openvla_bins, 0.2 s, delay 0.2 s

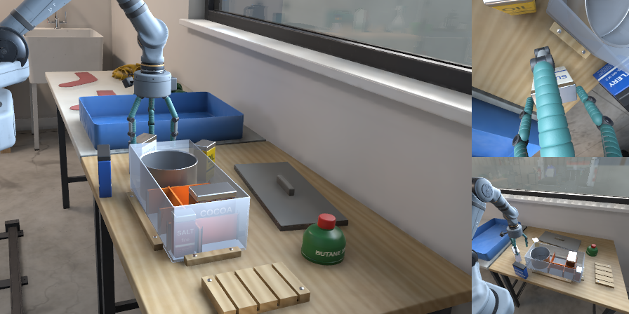R -237 -44 1443, -5 94 34, 21 34 -92, 108. Base. Camera 554, 5 -94 -34

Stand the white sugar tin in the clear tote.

128 119 125 128 128 128 195 128 128 128
